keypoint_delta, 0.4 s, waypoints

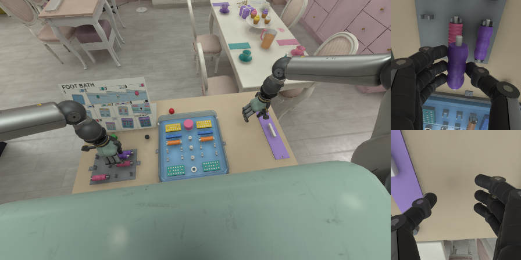R 317 661 436, 0 100 0, -99 -1 -12, 53, tips 0 -36 145, 23 34 147, 0 34 147, -23 34 147. L -369 670 209, 1 99 -10, -12 10 99, 22, tips 0 21 145, 23 -19 147, 0 -19 147, -23 -19 147. Base. Camera 781, 0 88 47, 100 0 0

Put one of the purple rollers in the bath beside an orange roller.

R500500500495500499504500501t500500500i500500500m500500500r500500500 L641471506498495529495507557t500488496i500505499m500506499r500505498 B500500500
